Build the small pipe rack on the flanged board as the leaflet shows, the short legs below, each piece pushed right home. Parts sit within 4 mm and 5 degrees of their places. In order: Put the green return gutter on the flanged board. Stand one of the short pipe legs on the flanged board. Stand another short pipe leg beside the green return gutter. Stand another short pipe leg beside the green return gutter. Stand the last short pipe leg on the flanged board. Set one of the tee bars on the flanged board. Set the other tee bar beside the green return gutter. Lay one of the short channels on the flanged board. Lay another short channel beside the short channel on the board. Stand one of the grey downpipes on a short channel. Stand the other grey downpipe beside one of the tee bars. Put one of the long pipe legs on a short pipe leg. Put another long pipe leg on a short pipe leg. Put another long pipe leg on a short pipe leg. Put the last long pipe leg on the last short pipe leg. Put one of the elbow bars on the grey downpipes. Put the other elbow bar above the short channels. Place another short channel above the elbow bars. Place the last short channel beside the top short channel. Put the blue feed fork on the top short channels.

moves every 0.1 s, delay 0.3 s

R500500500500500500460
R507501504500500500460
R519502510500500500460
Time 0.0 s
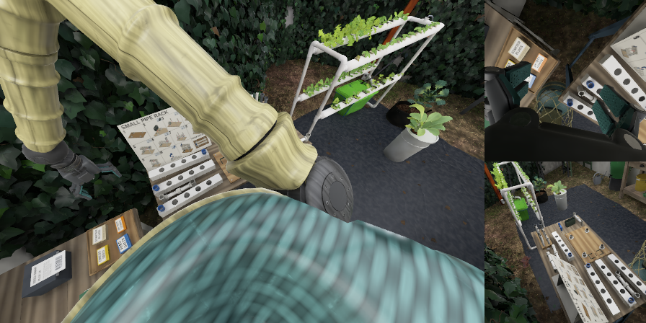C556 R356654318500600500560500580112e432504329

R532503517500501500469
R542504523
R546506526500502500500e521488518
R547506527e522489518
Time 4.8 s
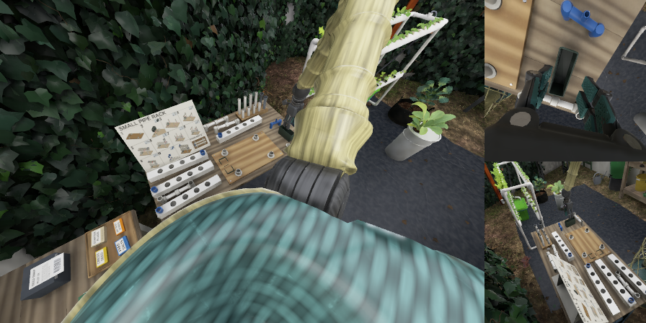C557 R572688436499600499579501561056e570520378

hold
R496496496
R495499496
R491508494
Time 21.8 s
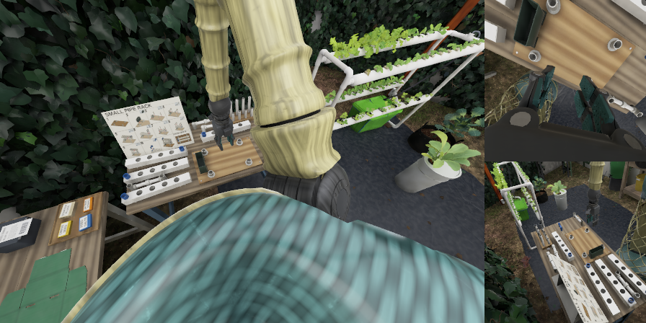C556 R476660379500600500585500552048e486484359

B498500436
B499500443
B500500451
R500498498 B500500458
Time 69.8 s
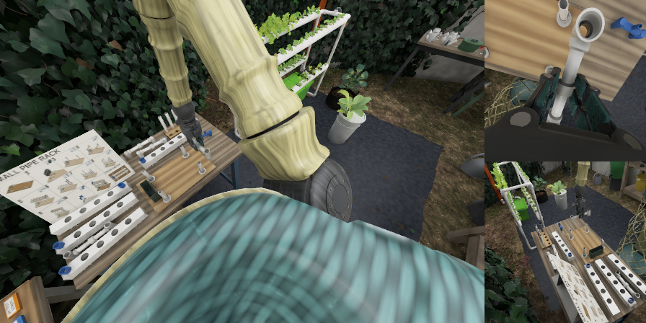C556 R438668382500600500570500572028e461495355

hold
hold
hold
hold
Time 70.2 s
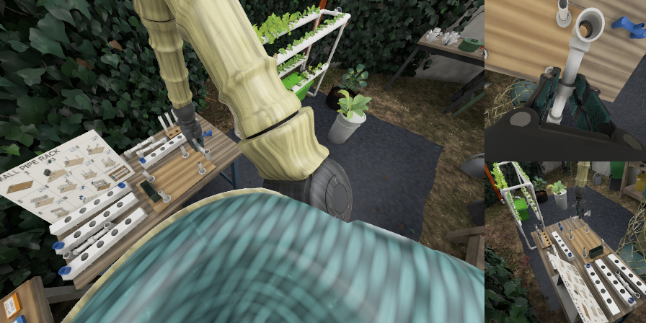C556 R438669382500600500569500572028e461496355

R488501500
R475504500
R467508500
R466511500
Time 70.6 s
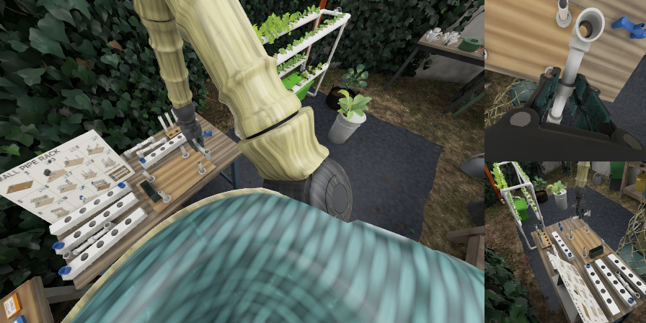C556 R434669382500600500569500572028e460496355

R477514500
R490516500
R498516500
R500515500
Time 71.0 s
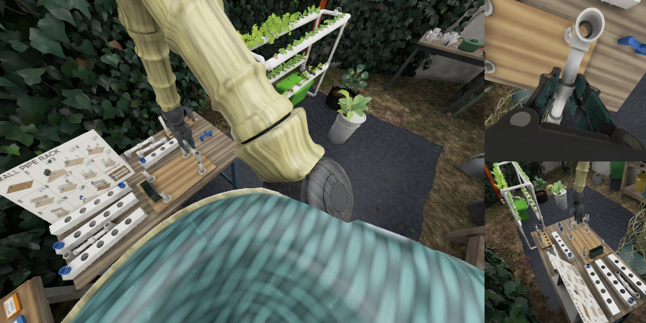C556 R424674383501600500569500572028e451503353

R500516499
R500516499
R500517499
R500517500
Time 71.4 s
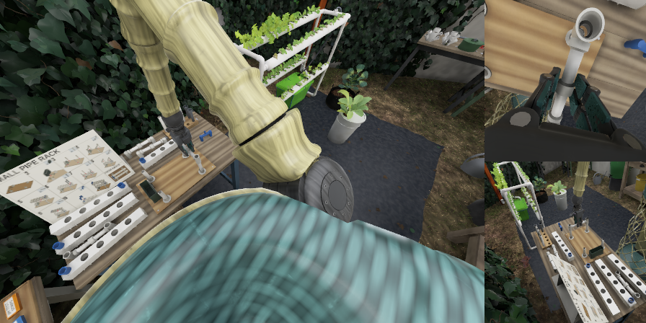C556 R423681383500600500569500572028e448509355

R500511500
hold
hold
hold
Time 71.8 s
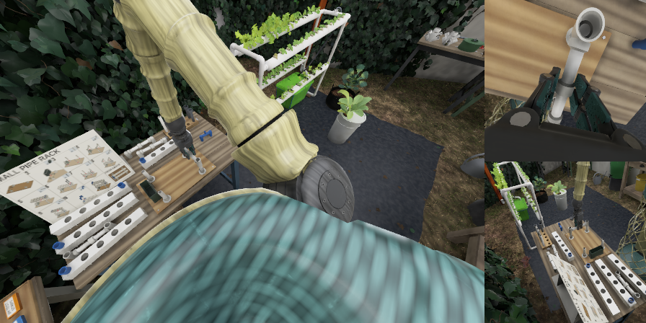C556 R423687383500600500569500572028e446514358

R500503500500500500510
R500503500500500500507
hold
hold
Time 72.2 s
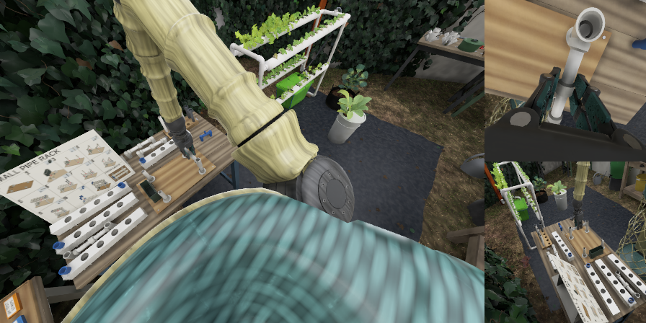C556 R423687383500600500569500572036e446514358

hold
R500499499
hold
hold
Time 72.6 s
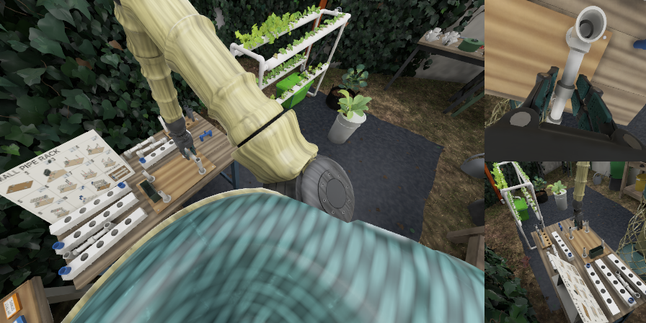C556 R423688383500600500569500572035e446515358

R500486500
R499472498
R492466491500497500500
R484470481500494500500
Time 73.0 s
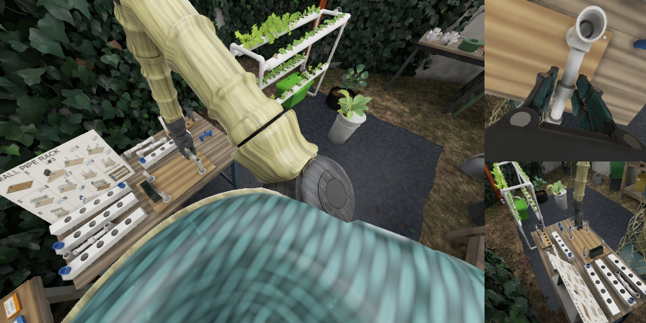C556 R423686382500600500569500572035e447513357

R473483471500490500500
R466498463500487500505
R464504460500485500500
R464505460500484500500
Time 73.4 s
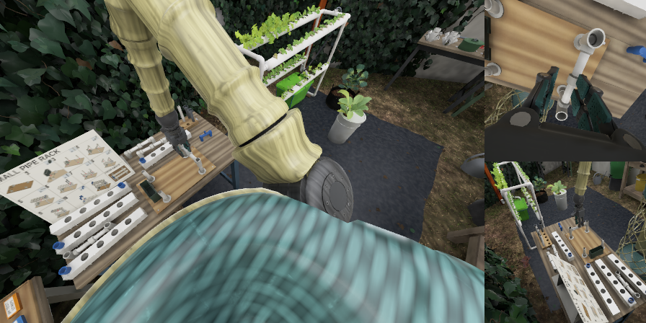C556 R416674375500600500563500578035e446503348

R464504459500484500500
R463504459499483500500
R463505460499482500500
R464506460500482500500
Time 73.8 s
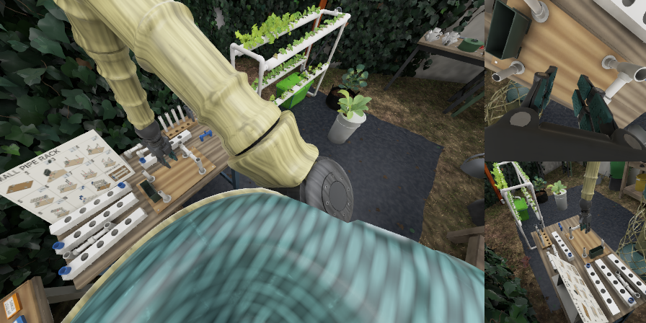C556 R398676355500600500540500592040e435505335

R464505460500482501500
R464504459500482501500
R464504460500482500500
R464505460500482500500
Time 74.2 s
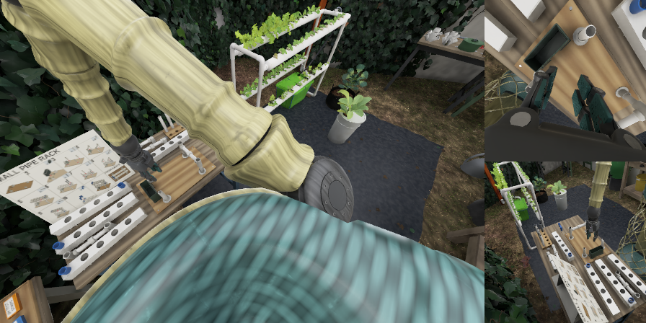C556 R382678338500600500513500599040e426509324

R464505460500482500500
R464504460500481501500
R464504460499481501500
R464505460499482500500e489517491
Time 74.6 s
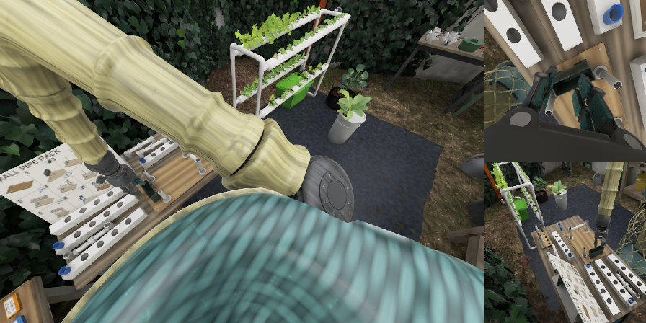C556 R368680322501600501488500599040e419514313

R464505461500483500500e490520500
R464505461500483501500e492522508
R464505460500483501500e492527512
R464505460500484501500e491533514
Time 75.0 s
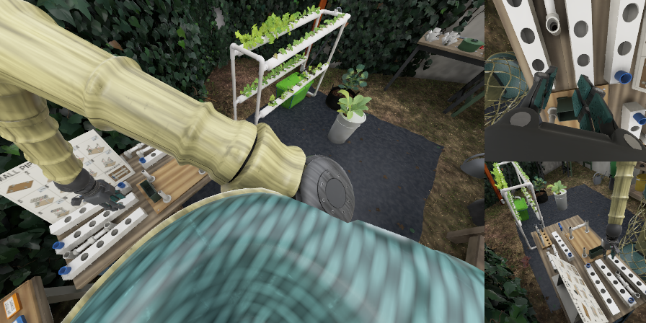C556 R352682305501600500461500592040e413521309

R463505460499484501500e491537514
R464507461499485500500e490542511
R469510465500488500500e490542505
R474511471500490501500e491538501
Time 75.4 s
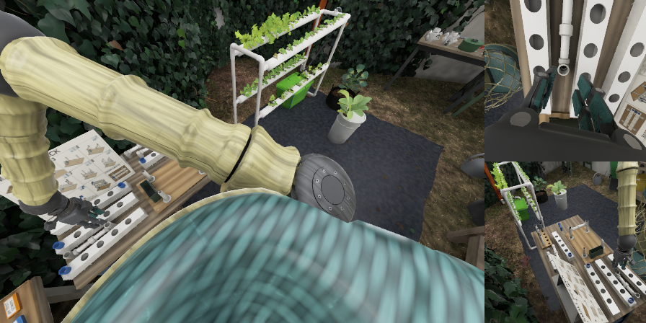C556 R336684287500600500439500579040e409535314

R485513482e494529501
R494513492500498501500e498519503
R500510498
R500505500
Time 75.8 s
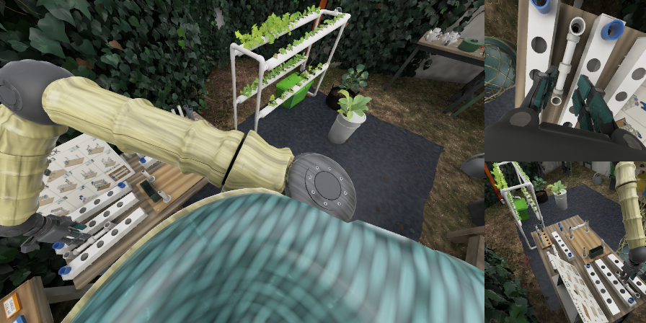C556 R325689275501600500428500570040e405552315

hold
hold
hold
hold
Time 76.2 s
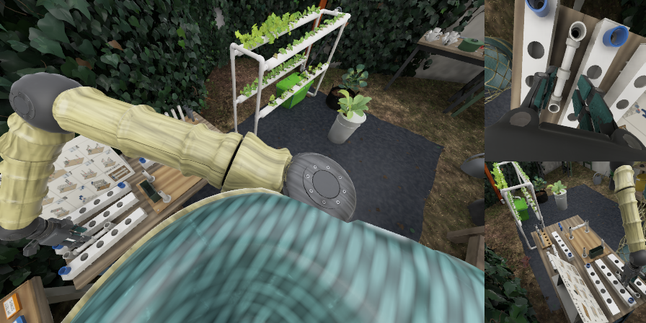C556 R324692274500600500428500569040e405555315

hold
R501500500
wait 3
R501505499500500500495
R502509497
R501511497
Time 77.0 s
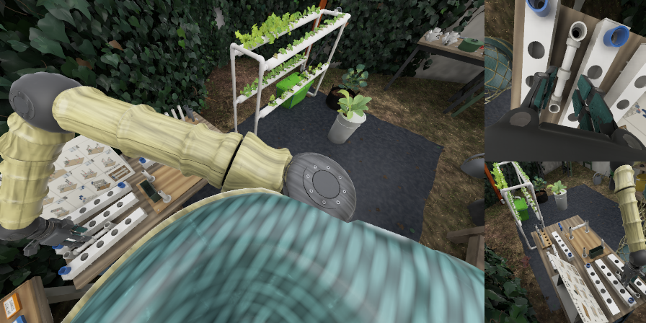C556 R324692274500600500428500569040e405555315

R500510500
R500510501e500511504
R501511500e500514506
R501515500e500519507
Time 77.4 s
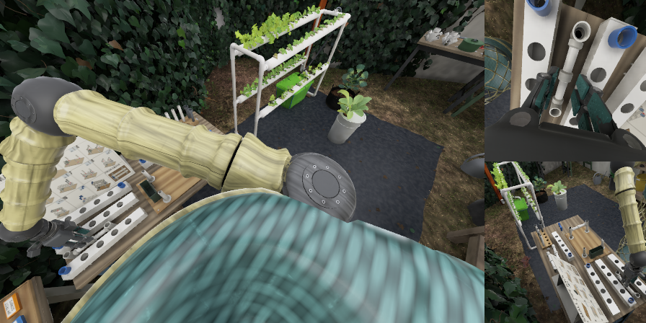C556 R325696274500600500428500569035e404558314

R500518500e501519506
R500519500e499518501
R500516500e498513497
R500510499
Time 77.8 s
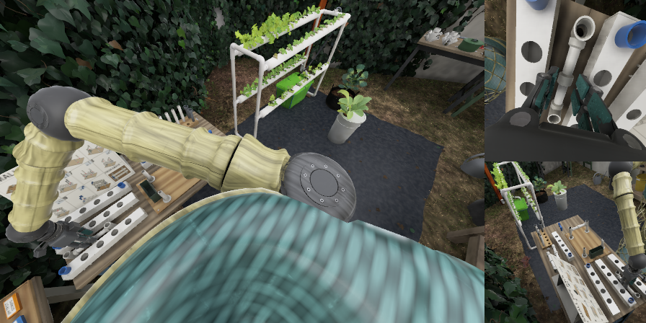C556 R325702274500600500428500569035e404565317

hold
hold
R501499500500500500465
hold
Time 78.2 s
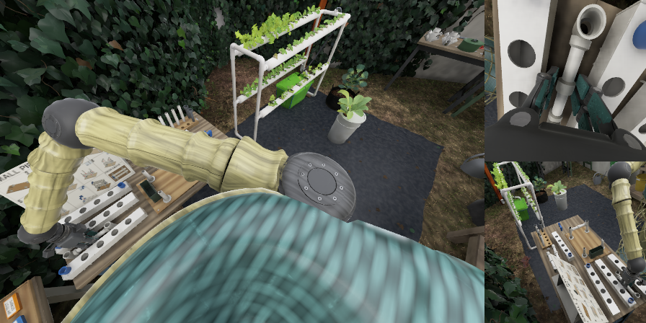C556 R325707274500600500428500569035e404569316

R500500500
hold
hold
hold
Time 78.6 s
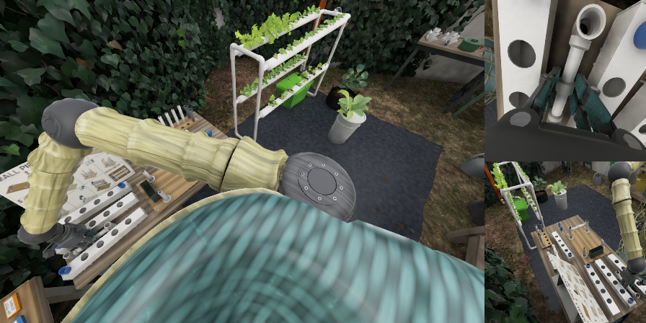C556 R325707274500600500428500569028e404569316

R501487500
R503473501500501500500
R512462505500506500500
R523459508499510500500
R529462513499514500500e515453518
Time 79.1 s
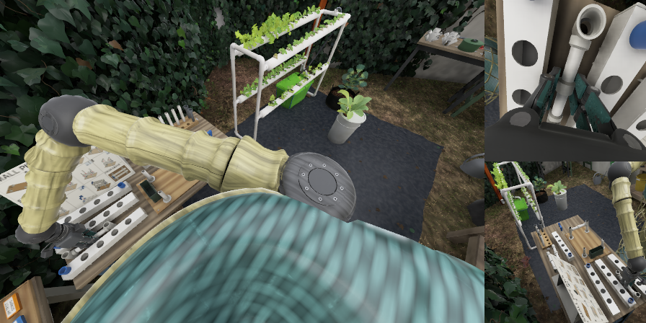C556 R326700274500600500429500571028e405564317

R532470516500517499500
R531477517500518499500
R529481516499518499500
R528484517500518499500
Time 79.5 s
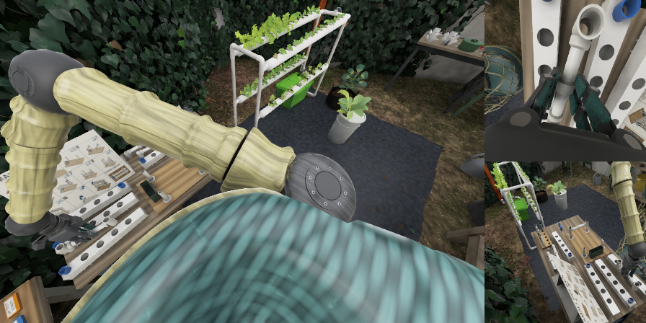C556 R337686279499600500444499583028e410543322

R527486518500518499500e513473507
R525488518500518499500e513477507
R523490518500518499500e512478505
R522491519500518500500e512478503
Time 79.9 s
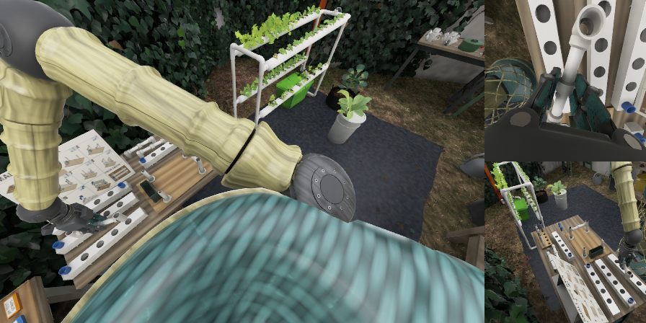C556 R351678287500600500471500596028e416529325

R521491520500518500500
R520491520500518499500
R519491520500518499500
R519492521500518500500
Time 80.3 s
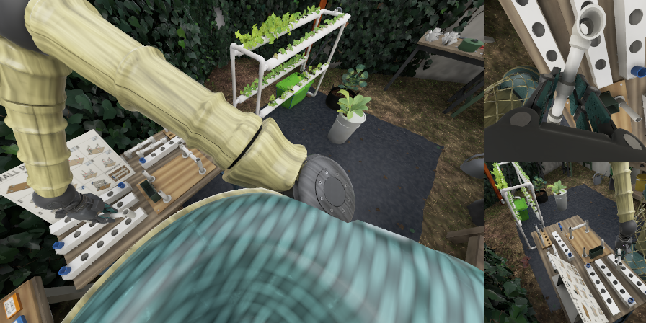C556 R359675295499600500495500600028e421519327

R518492522500518500500
R518491524500518500500
R517491525500518500500e513487509
R516491527500517500500
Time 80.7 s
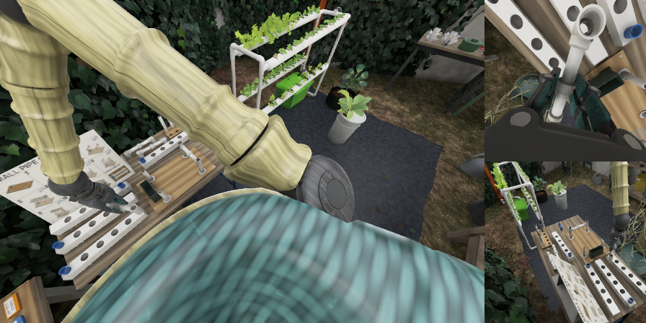C556 R367671304500600500523500597028e426511327

R517492528500517499500
R516492530500518499500
R515493531500518500500
R514496530500516500500
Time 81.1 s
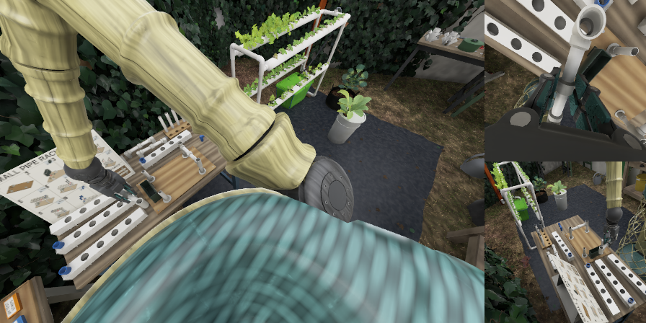C556 R375668316500600500548500588028e432505331

R511499528500513500500
R506505518501507500500
R502509507501503500500
R500508500e497506502
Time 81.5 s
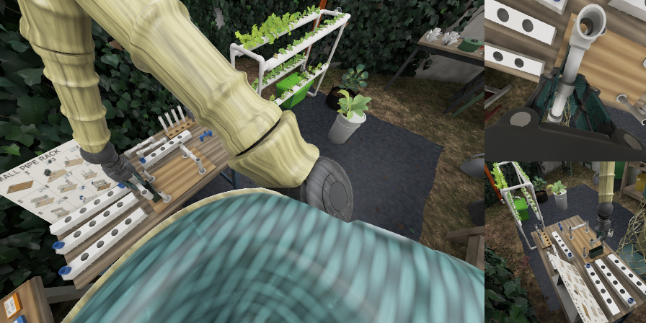C556 R381666329500600499568501573028e438502336

R500504499e499505503
Re499502501
hold
hold
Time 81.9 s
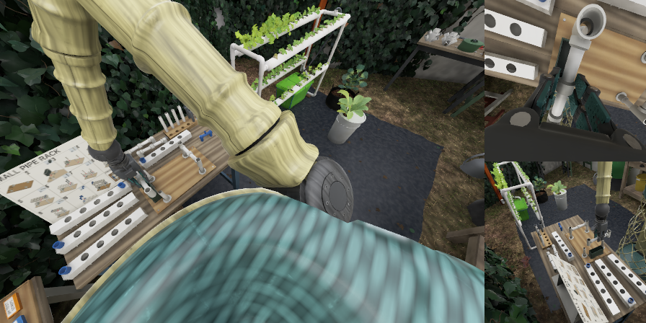C556 R382669331500600500570500572028e437504337

hold
hold
R500504512500500499500
R501508523499499499500
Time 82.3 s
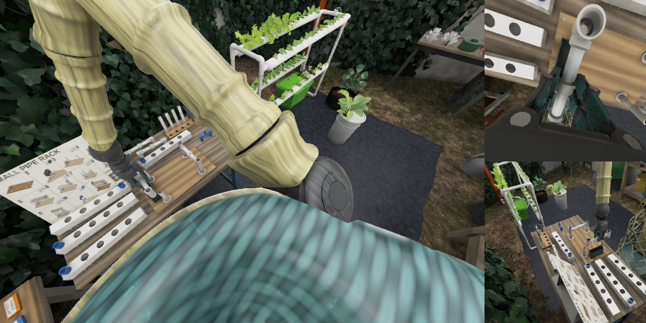C556 R382669331500600500570500572028e437504337

R501514521
R500518513500500500500
R500519504
R499516499
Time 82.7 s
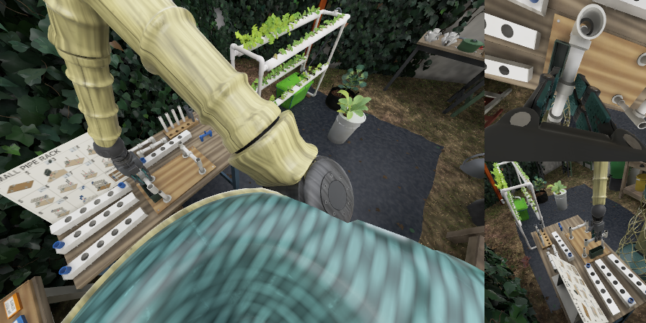C556 R382673337501600499569500572028e438509343

R500516499
R500517500
R500519500
R500518499
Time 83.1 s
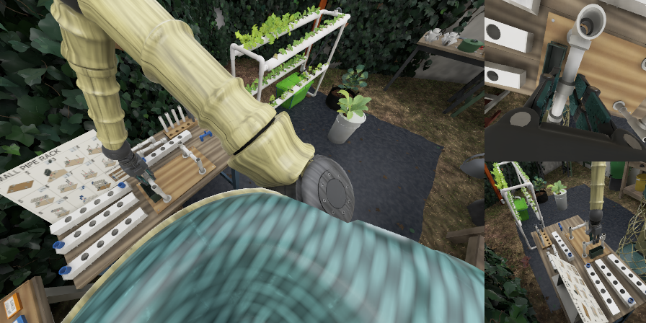C556 R381682339501600500569500572028e434515344

R500511499
hold
hold
hold
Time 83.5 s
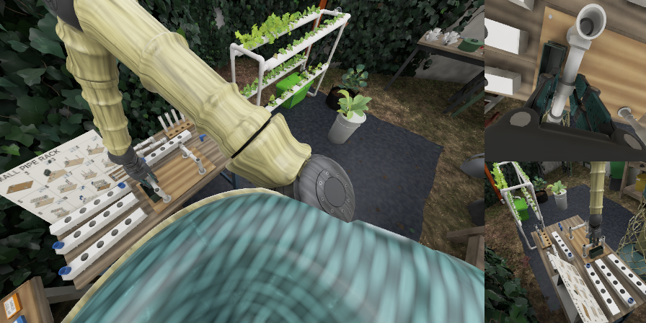C556 R381687339501600500569499572028e430520343

R500503500500500500510
R500503500500500500507
R500503500
R500500500
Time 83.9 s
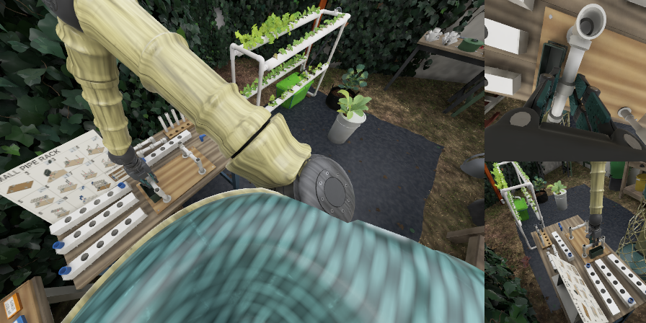C556 R381687339501600500569500572029e430520343

hold
hold
hold
hold
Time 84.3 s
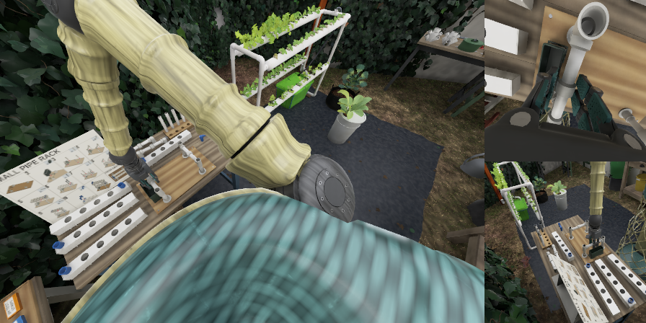C556 R381688339501600499569500572035e430520343

R500485500
R499471499500499500500
R492464496500496500500e517478504
R483466493500492500500
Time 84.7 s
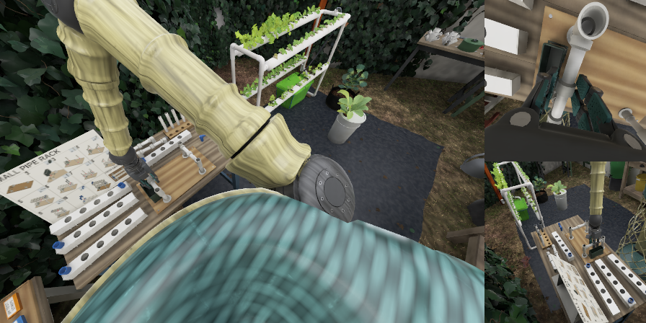C556 R382686339501600499569500572035e431518343

R473479491500487500500
R467493488500483499521
R466501487500481499500
R467502488500481500500
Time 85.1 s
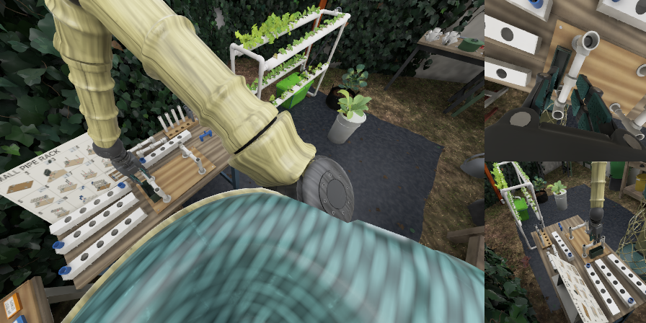C556 R374672336500600500560500580035e436512344

R469503489500481501500e491520504
R470503489500481501500e491521504
R471504489500482501500e490521502
R471504489500482501500e490521501
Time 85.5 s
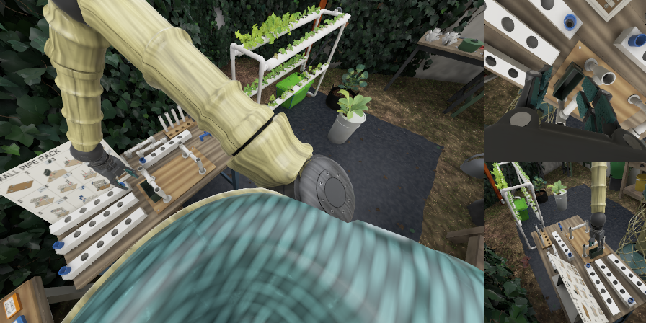C556 R358673331501600500531500595056e432520345

R471505489500481500500
R472505490500481500500
R472505490500481501500
R471504489500481501500
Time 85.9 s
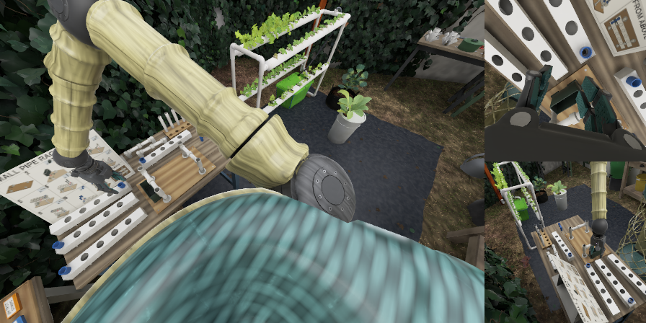C556 R345675326501600500503500600056e427530345

R471505489500482501500
R471505489500482501500
R471505489500481501500
R470505489500481500500e488527492
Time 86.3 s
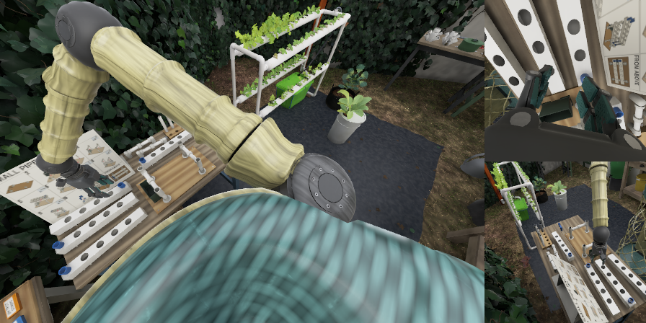C556 R334677322501600500478500598056e422540344

R468506488500482500500e487531490
R467508488500482501500
R468510488501483501500
R471511489501486501500
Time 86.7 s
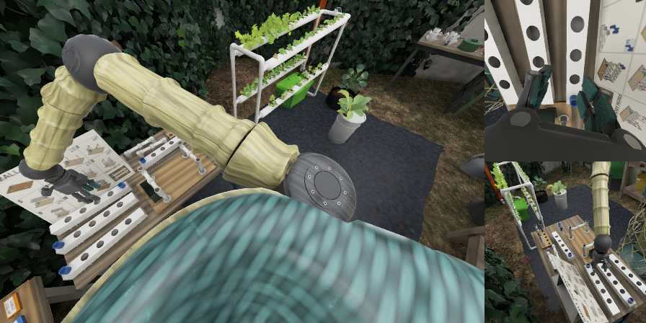C556 R319680316501600499448501585056e416552340

R482513492500491501500
R492513497500496501500
R498509500
R500505500
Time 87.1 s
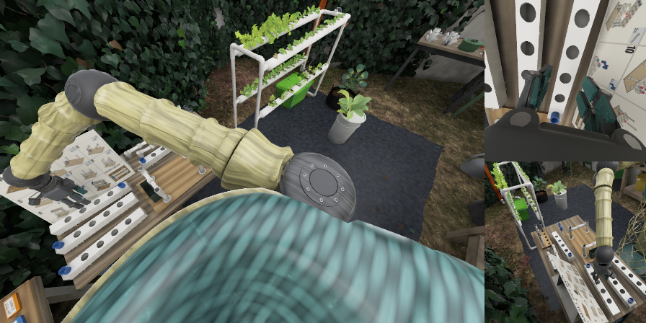C556 R309684313501600500434501575056e411565332

hold
hold
hold
R500500500
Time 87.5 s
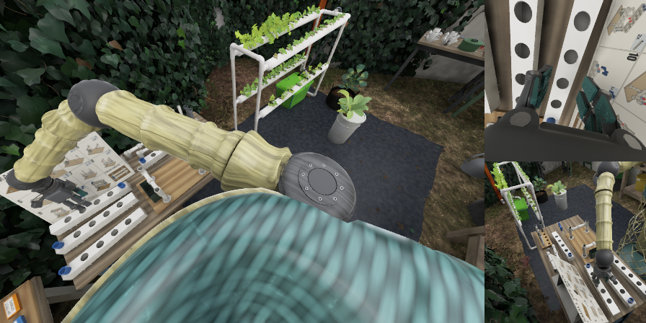C556 R309687313500600500433500574056e410567331

R500502500
R499512499
R498523499
R499529499e497525496
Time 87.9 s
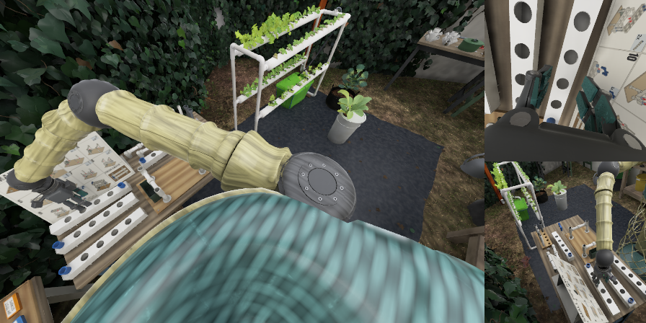C556 R308687313500600500433500574056e410567331

R500529500e498526497
R501526500
R500520500
R500512500
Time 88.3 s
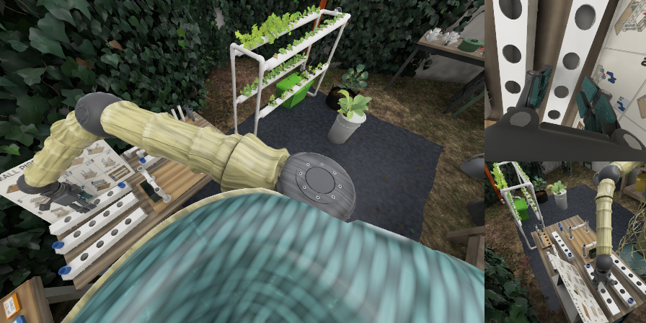C556 R308699312500600500433500574056e409577329

hold
hold
R501499499500500500460
R500499499500500500460
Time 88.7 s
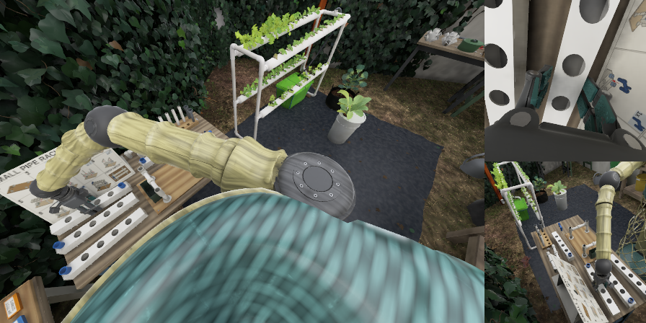C556 R308705313500600500433500574056e409582328

R500500500500500500460
R500500500500500500490
R500500500500500500490
R500500500500500500490
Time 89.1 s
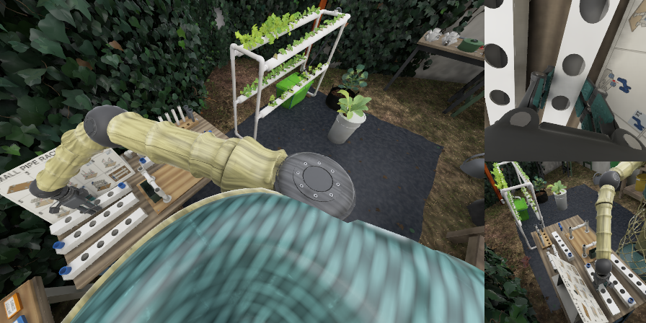C556 R308705313500600500433500574046e408582328

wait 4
R501485500
R502470500
R505455503
R510448505e510456518
R516446509e516453524
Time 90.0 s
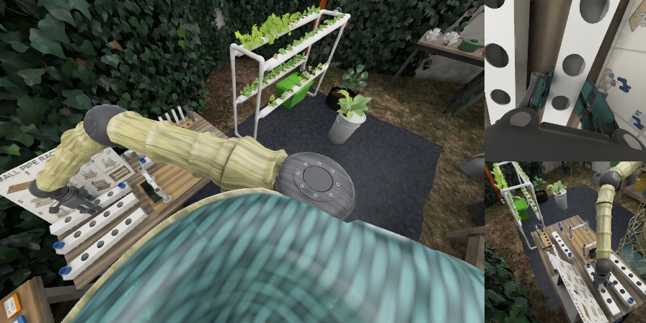C556 R309701312500600500433500574046e409576329

R524451512
R531456516499499499500
R537462518
R541469521500499499500
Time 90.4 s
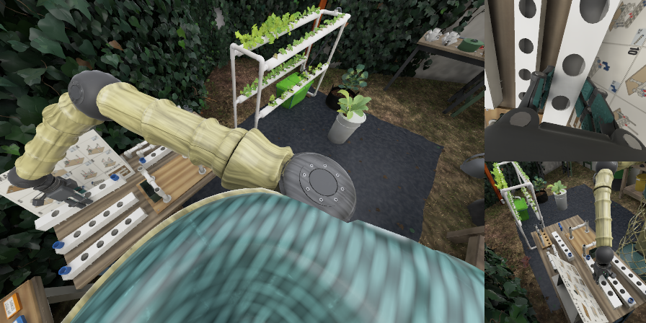C556 R314679315499600500433499574046e415555338

R544475523e533464529
R547481524500499499500e535470531
R549486525
R550490526500499499500
